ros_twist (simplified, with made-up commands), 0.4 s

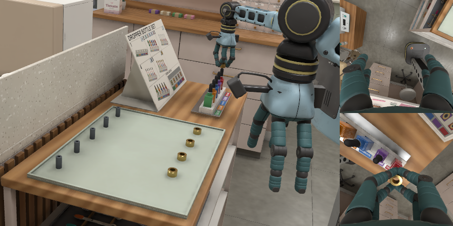R 210 -740 1000, 0 0 -100, 29 -96 0, 0, tips 18 -3 129, 19 9 130, -19 3 128, -19 -9 130. L 357 403 1162, 0 0 -100, 0 -100 0, 112, tips 19 66 131, 19 -66 131, -19 -66 131, -19 66 131. Base. Camera 585 973 1459, -10 -92 -38, -99 6 10

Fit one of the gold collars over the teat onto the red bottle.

right_twist: {linear: {x: 0.000, y: 0.000, z: -0.080}, angular: {x: 0.00, y: 0.01, z: 0.49}}
right_gripper: {position: 0.000}
right_thumb: {thumb_x: 0.000, thumb_y: 0.000, thumb_z: 0.000}
right_index: {index_x: 0.000, index_y: 0.000, index_z: 0.000}
right_middle: {middle_x: 0.000, middle_y: 0.000, middle_z: 0.000}
right_ring: {ring_x: 0.000, ring_y: 0.000, ring_z: 0.000}
left_twist: {linear: {x: 0.000, y: 0.000, z: 0.000}, angular: {x: 0.00, y: 0.00, z: 0.00}}
left_gripper: {position: 0.112}
left_thumb: {thumb_x: 0.000, thumb_y: 0.000, thumb_z: 0.000}
left_index: {index_x: 0.000, index_y: 0.000, index_z: 0.000}
left_middle: {middle_x: 0.000, middle_y: 0.000, middle_z: 0.000}
left_ring: {ring_x: 0.000, ring_y: 0.000, ring_z: 0.000}
cmd_vel: {linear: {x: 0.000, y: 0.000}, angular: {z: 0.000}}
